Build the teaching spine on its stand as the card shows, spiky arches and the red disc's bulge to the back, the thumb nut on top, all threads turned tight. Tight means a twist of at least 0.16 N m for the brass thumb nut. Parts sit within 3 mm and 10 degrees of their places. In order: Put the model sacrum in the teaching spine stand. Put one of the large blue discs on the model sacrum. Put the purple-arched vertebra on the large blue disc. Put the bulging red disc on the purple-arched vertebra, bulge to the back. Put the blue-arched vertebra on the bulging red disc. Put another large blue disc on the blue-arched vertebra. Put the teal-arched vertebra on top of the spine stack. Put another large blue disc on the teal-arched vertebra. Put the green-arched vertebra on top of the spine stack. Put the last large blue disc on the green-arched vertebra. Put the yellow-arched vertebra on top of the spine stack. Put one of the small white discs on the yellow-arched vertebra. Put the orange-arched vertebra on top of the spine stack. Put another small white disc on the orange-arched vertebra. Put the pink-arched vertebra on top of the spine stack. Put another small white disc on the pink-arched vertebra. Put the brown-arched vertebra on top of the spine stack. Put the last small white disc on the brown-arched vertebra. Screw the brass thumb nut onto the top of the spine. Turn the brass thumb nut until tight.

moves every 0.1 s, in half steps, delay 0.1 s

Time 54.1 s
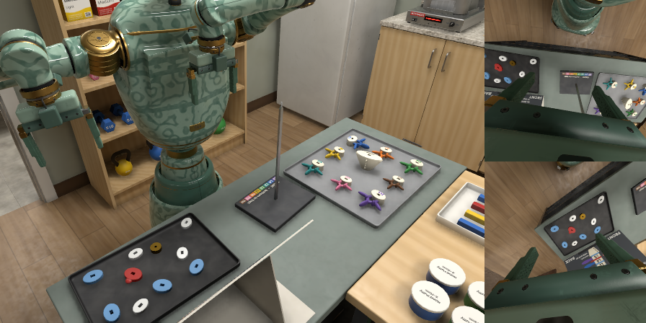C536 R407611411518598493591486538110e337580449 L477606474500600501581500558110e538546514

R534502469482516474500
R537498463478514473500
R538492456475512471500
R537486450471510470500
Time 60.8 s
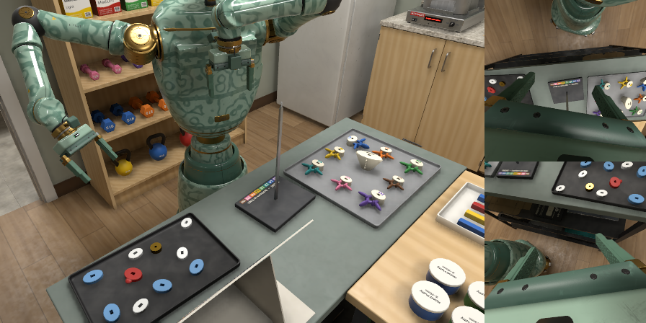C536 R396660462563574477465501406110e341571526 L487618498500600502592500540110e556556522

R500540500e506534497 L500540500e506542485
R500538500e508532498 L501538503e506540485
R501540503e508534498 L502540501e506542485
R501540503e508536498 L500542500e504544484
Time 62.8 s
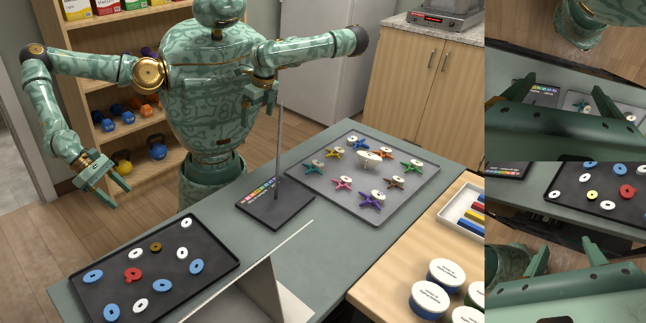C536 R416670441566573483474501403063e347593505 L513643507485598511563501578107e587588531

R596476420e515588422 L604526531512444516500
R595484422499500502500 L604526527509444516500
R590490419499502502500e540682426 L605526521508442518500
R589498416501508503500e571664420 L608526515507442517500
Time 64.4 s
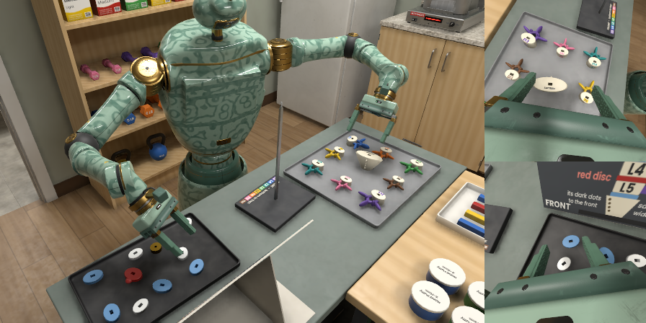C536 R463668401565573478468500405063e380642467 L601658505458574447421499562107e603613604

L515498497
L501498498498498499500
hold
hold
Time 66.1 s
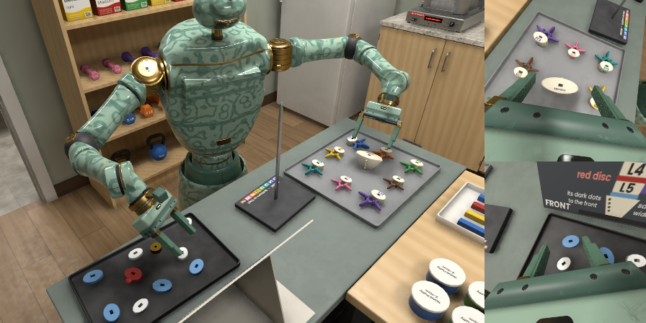C536 R463668401565573478468500405063e380642467 L602665501459573445420500560107e605614599

L496542491
L497534496
L498524499
L500514500
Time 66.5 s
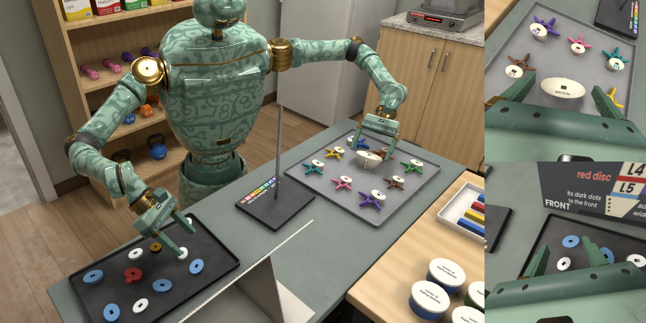C536 R463668401565573478468500405063e380642467 L601674499459573445420500560107e605615597

L500506500
hold
hold
L499500502500500500476
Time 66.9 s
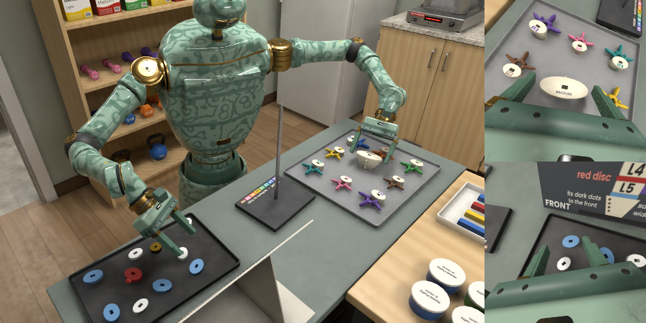C536 R463668401565573478468500405063e380642467 L601675498459573445420500560107e605616596

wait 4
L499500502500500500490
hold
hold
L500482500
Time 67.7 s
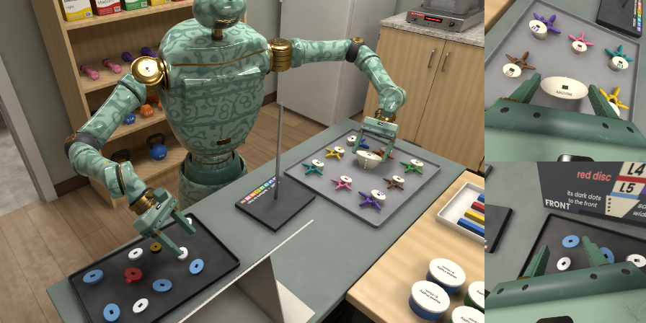C536 R463668401565573478468500405063e380642467 L601675498459573445420500560090e605616597

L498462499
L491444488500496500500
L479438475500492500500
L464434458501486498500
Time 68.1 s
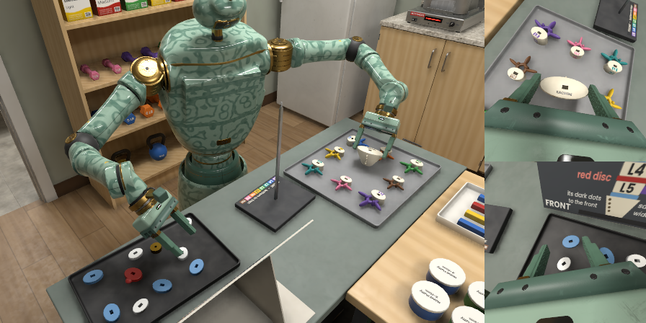C536 R463668401565573478468500405063e380642467 L600667497460573444418500558090e605614597

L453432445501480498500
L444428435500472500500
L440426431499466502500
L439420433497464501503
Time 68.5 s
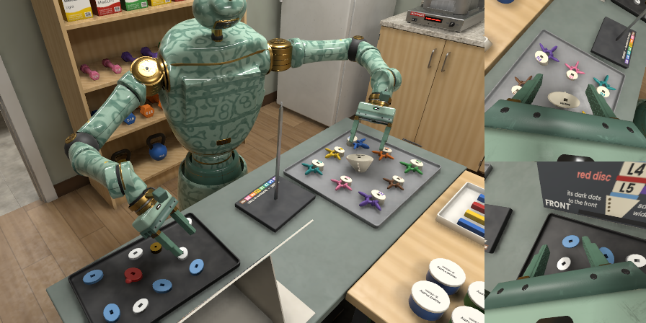C536 R463668401565573478468500405063e380642467 L590653485470574440410500544080e607612590

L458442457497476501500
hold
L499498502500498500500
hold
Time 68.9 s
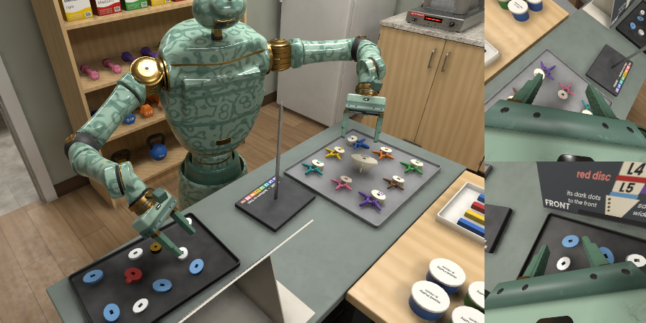C536 R463668401565573478468500405063e380642467 L583644478479573435405500531083e608611584

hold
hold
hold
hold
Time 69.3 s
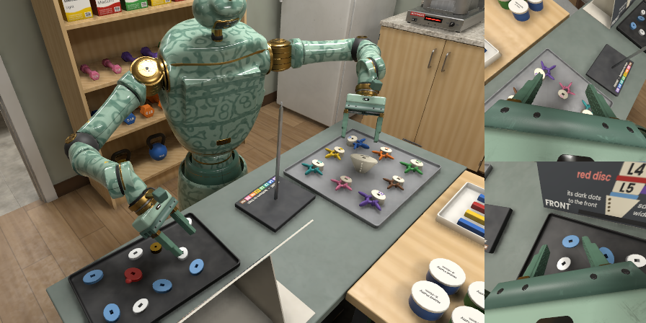C536 R463668401565573478468500405063e380642467 L583644478479574436405500531083e608611584

L514506512500504500524
L529518527500506500500
L539530542500508500500
L539538553500510500500
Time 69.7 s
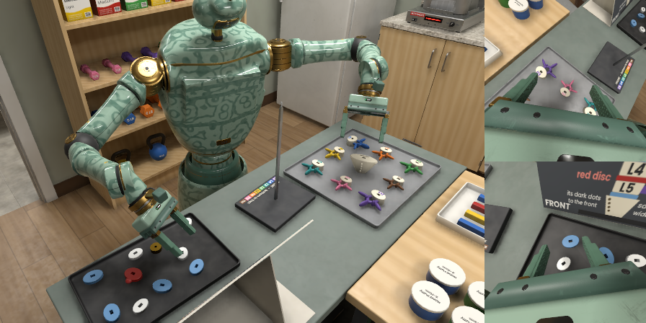C536 R463668401565573478468500405063e380642467 L587647481477573436406500534107e607612590

L538544559500510500500
L535546562500510500500
L531540556500508500500
L527530542500506500500
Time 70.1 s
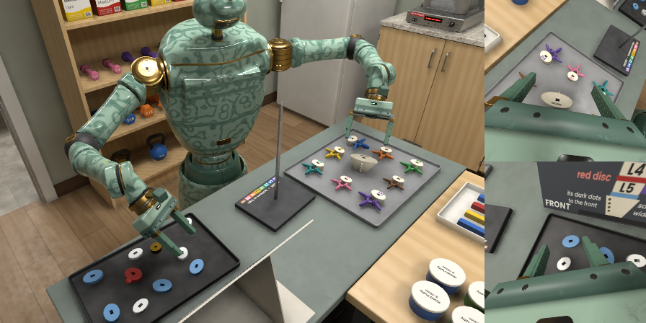C536 R463668401565573478468500405063e380642467 L595656493473573438408500540107e604613601

L516518525
hold
hold
hold
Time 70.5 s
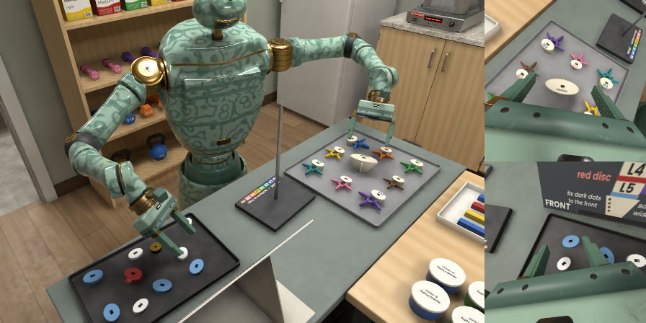C536 R463668401565573478468500405063e380642467 L598659497472573438409500542107e603613603

L496516495500502500500
L493532492500504500500
L492544489
L492546489500502500500
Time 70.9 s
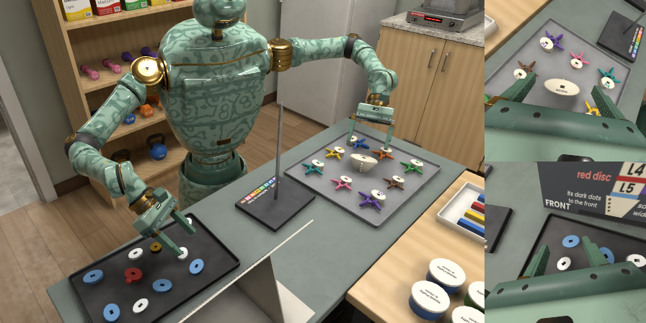C536 R463668401565573478468500405063e380642467 L597664496471573439410500543107e604614601

L493544492500502500500
L496538495
L496530498
L497524501
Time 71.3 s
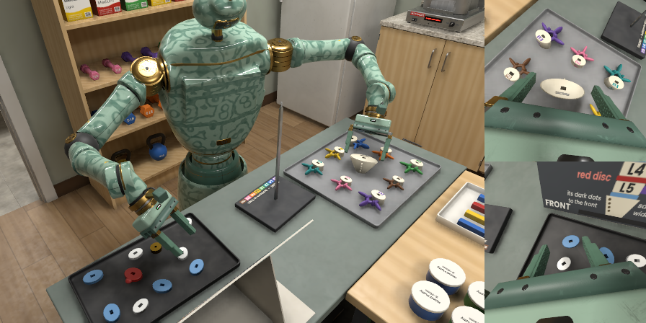C536 R463668401565573478468500405063e380642467 L596673494470573439410500544107e605616598

L500514500
hold
hold
L499500502500500500476
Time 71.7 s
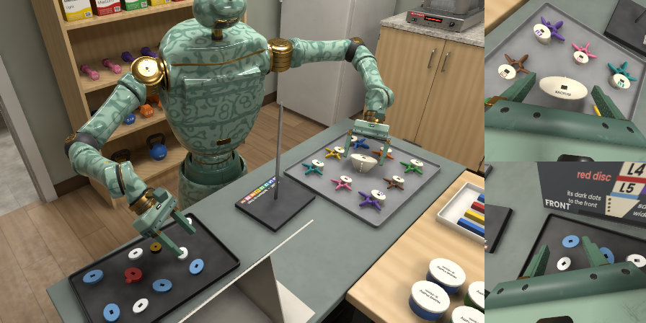C536 R463668401565573478468500405063e380642467 L596676494470573439410500544107e605616598

hold
L499500502
hold
hold
L499500502500500500490
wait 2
L499482502
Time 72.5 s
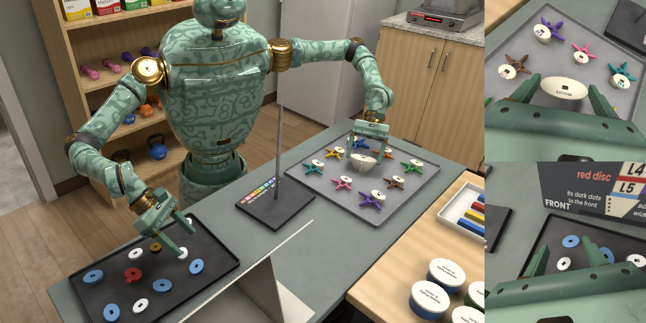C536 R463668401565573478468500405063e380642467 L596675494470573439410500544090e605616598

L498462499
L492444489
L481434481497498501500
L469428465497492501500
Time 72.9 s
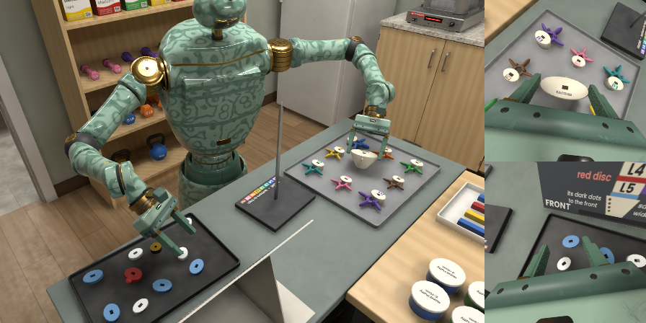C536 R463668401565573478468500405063e380642467 L595667493470573439410500544089e605615598

L460424453497488501500
L449420443497484501500
L445418438497478501500e512480445
L445414438497474501500
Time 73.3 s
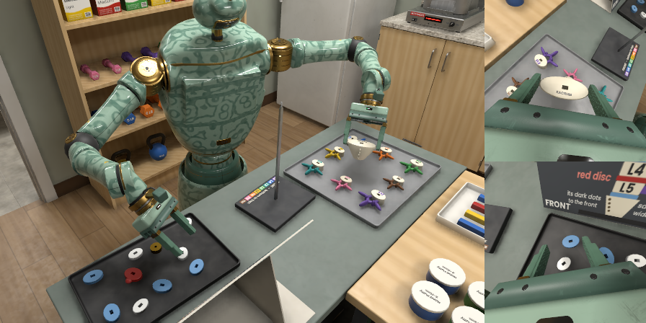C536 R463668401565573478468500405063e380642467 L585651483476572435406500535089e607612589

L446410441496472500500
L446410444497470501500
L446408444497468501500
L445408445497468501500
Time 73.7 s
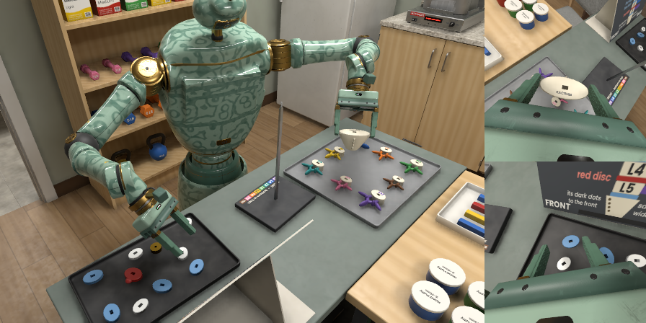C536 R463668401565573478468500405063e380642467 L574633470490571431401500515089e607605572

L445410447497466501500
L439408449497464501500e463422400
L435410451497462501500
L434414455500460500500
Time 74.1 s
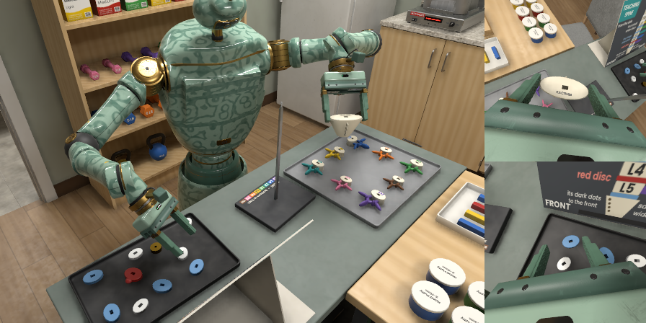C536 R463668401565573478468500405063e380642467 L562614459507571430401500490089e600590551

L429416459500458500500
L420420468500456500500
L414426478500454500500
L408434489502452501500
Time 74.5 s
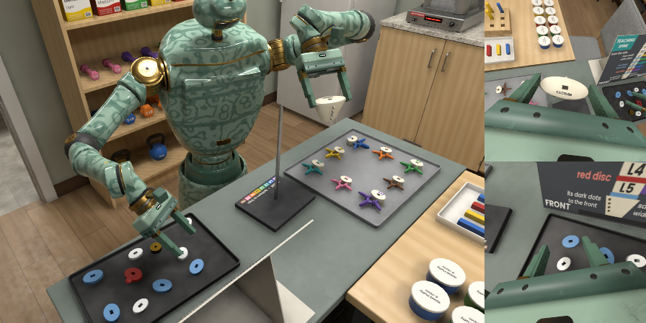C536 R463668401565573478468500405063e380642467 L546598451529571436409500459089e579571533

L410444499504454502500
L418458508504458502500
L434470512501468503500
L461484509499482502500
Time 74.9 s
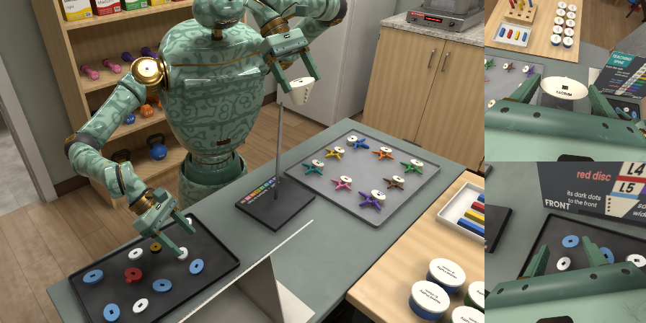C536 R463668401565573478468500405063e380642467 L529587451547573450427501432090e554559526

hold
hold
hold
hold
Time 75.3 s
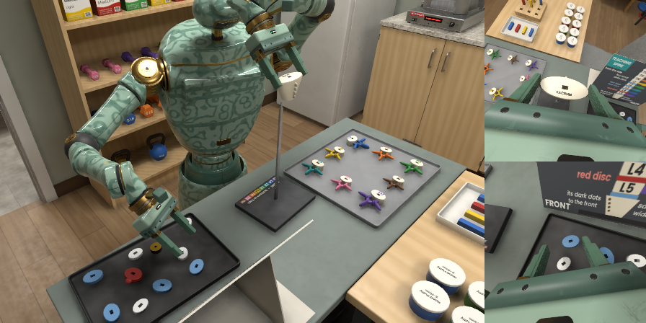C536 R463668401565573478468500405063e380642467 L526586451549573452430500428089e552558526

hold
L494500511
L487502520500498500500
L482504524
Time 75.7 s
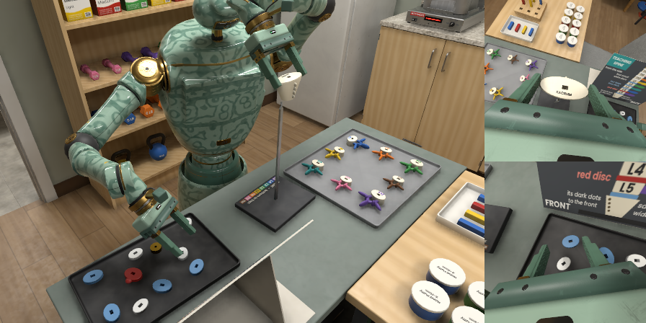C536 R463668401565573478468500405063e380642467 L525586453549573453431500428089e552558526

L481504522
L489508512
L495512504
L499514502
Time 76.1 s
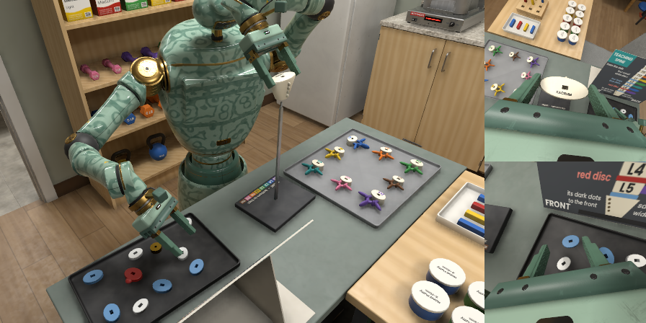C536 R463668401565573478468500405063e380642467 L522588456549573453431500428089e552558526

L499514502
L499516502
L499516502
L501512503
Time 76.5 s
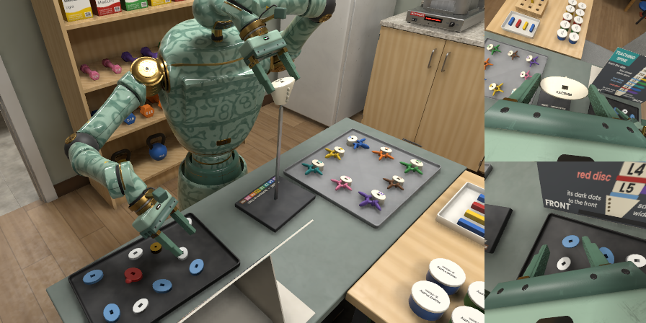C536 R463668401565573478468500405063e380642467 L522592456549573453431500428089e553559525

hold
hold
hold
R509514496500498500500 L499510502
R516530491 L499526502
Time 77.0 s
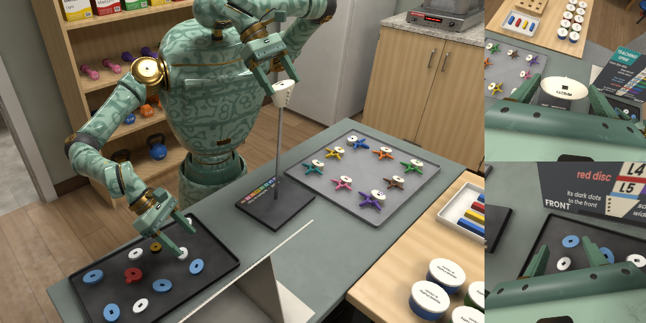C536 R463668401565573478468500405063e381642467 L522593456549573453431500428089e553560525

R524546486500496500500 L500552500
R526552487500496500500 L500570500
R523550487 L499590502
R517546489499498502500 L499606502
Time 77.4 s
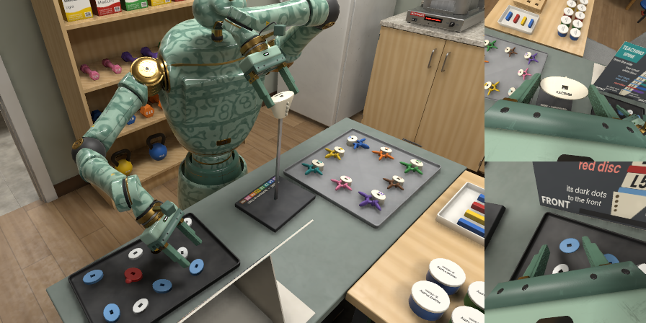C536 R468678398565573481471500404063e388646465 L522605456549573453431500428089e557566521

R510536494 L497616501
R505526498 L497616501
R502516501 L497618501
R500508500500500500475 L497618501e497554469
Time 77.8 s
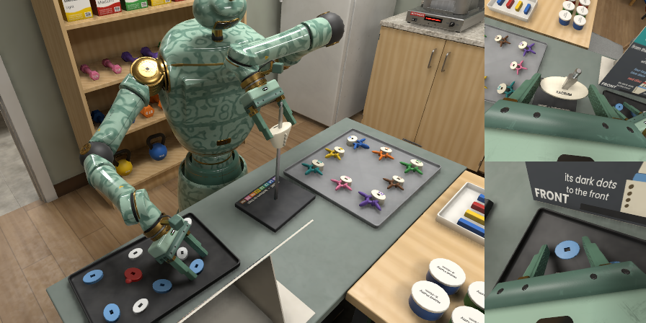C536 R470685397565573481472500404063e390648465 L522629456550573453431500428089e559578513

R500508500500500500500 L497618501e489544474
L497614501e482542474
L497610501e479542475
L497600501e483546477
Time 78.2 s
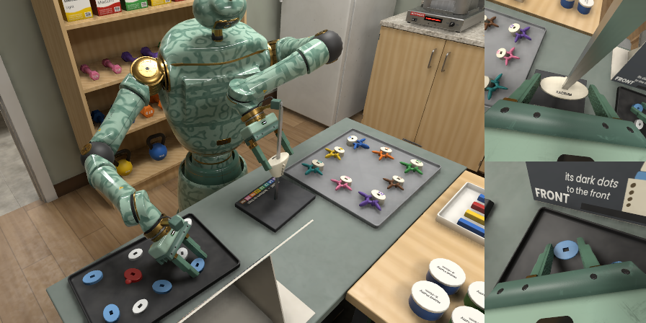C536 R470685397566573481472501404045e390648465 L522654456550573453431500427089e556588508

L497580501e489542483
R498508499499500502490 L497562501
L497540501
L497524501
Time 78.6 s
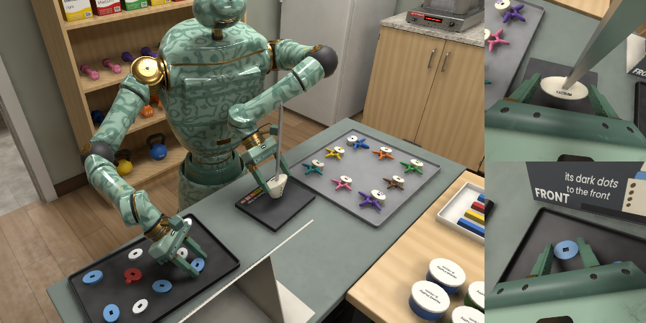C536 R470685397566573481472501404045e390648465 L522670456550573453431500427089e554596505

L498510499
hold
hold
L498504499502500501517
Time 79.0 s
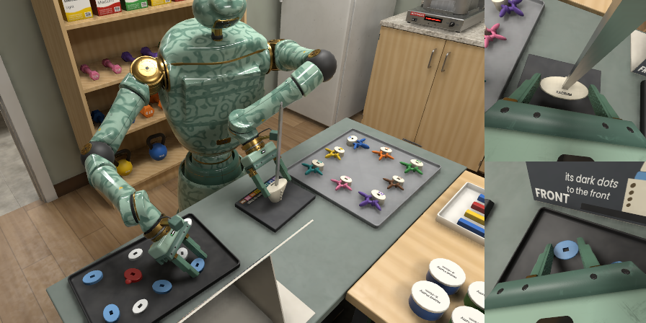C536 R470685397566573481472501404045e391648465 L522672456550573453431500427089e554596505

hold
L498502499
hold
R498496499 L495490504
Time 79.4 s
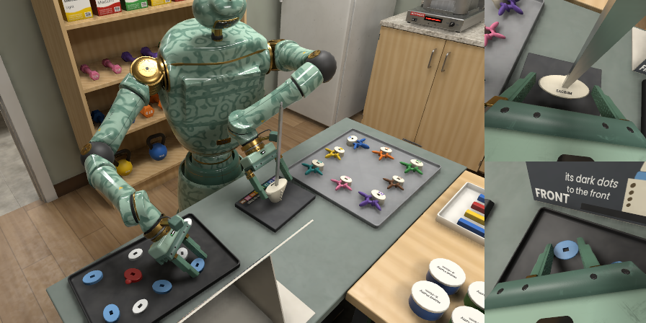C536 R470685397566573481472501404045e390648465 L522673456549573453431500427106e554597505

R500478500 L487476511
R506450506497502501500 L479462523
R512424516498506499500 L477452533500502500500
R521410525501508498500 L486456542503508504500
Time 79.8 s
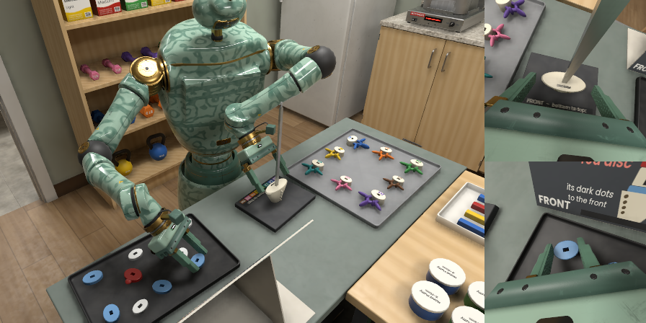C536 R472676398565573479470499405045e389645464 L518666460549573453431500428106e553591506

R531402531501512498500 L505462550506516506500
R541396538501514498500 L528474554510528507460
R549392545499516497500 L554484552511540508460
R552394547499518497500e526472478 L569496540514548508460
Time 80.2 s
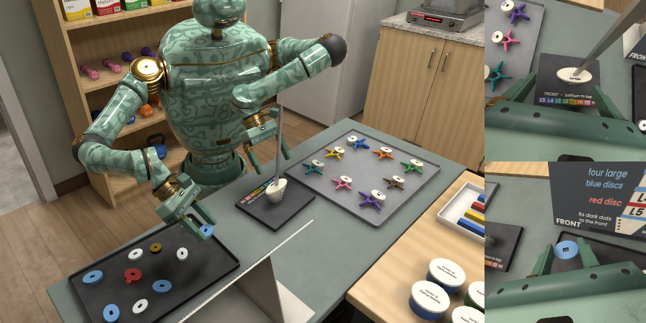C536 R479655406564572473461500408045e389638461 L523660471535579449418500443074e568586515

R557398547499520497500 L578502524515552506500
R558400545499520497500 L583506506513556505500
R559400546499520497500 L586508492510556503500
R560400549499522497500 L589512482508556502500
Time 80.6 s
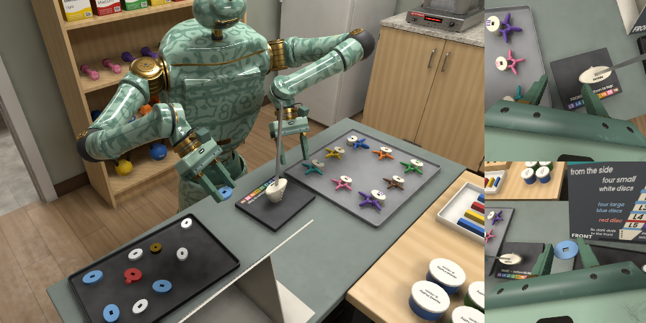C536 R491634415560571463447500415045e398630455 L540661473511584448402500479065e593591537

R562402549498522499500 L591516474507558499500
R564406553498522499500e568410480 L596518470503560499500e540526577
R566410559498520499500e563392489 L600520468500560500500
R564416562500516500500e562386499 L600518468497558501500
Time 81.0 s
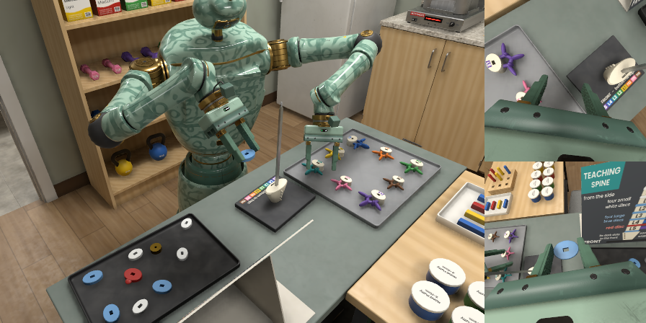C536 R505614426554570453434500425045e412612451 L560665466489586450402500522065e602597553

R562428566502512501500e567402507 L598518471495554502500
R563440568502508501500e567412516 L593514475492554502500
R564448576504502502500e570422522 L591510479491554504500
R561454576504500502500 L589504482487554507500
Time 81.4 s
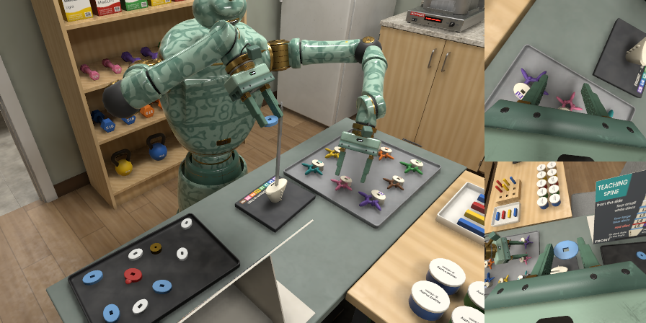C536 R518601441549571450430500429045e426592454 L580668460468583455418499557065e604605556

R552466567504498502500 L585500489487554511500
R540478551504496502500 L576494494486550513500
R520490529 L560490498489542512500
L543488501491532509500
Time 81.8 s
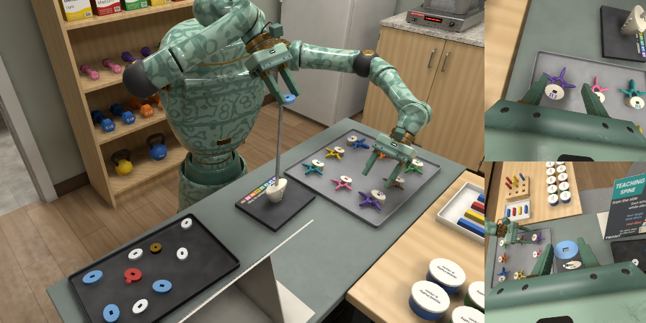C536 R527596452549573453431500428045e436585458 L596668458445575463443499582065e601613546

L521492500494518503500
R498498499 L507498499497506501500
hold
hold
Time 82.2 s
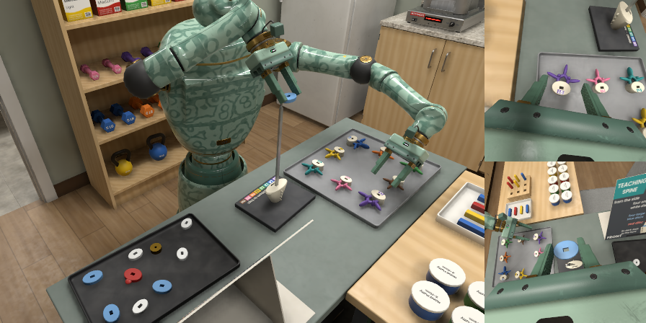C536 R527596451549573453431500428045e436586458 L599667458441573465449500586065e599614541

L499498502
hold
hold
R499498502
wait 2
R491500513
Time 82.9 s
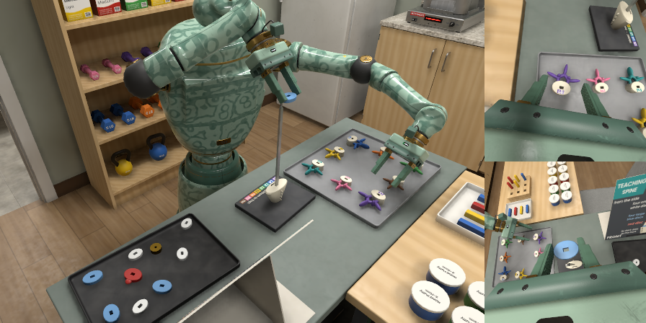C536 R527596451549573453431500428045e436585458 L599667458441573465449500586065e599614541

R484502525
R481502531
R483504527500502500500
R489510517
